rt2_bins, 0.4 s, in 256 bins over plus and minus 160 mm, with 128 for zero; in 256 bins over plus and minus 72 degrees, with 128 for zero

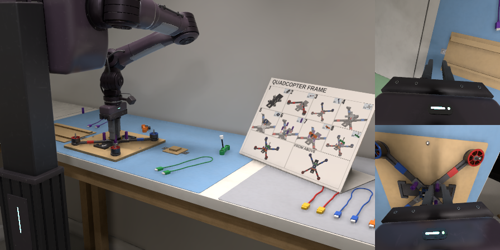R 288 -3 52, 0 0 -100, -100 -2 0, 19. L 336 456 132, 29 25 -92, 4 -97 -25, 22. Base. Camera -895 -925 494, 86 44 -26, 46 -89 -1

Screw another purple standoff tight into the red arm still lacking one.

0 128 127 128 128 129 217 210 128 128 128 128 128 128 203 128 128 128
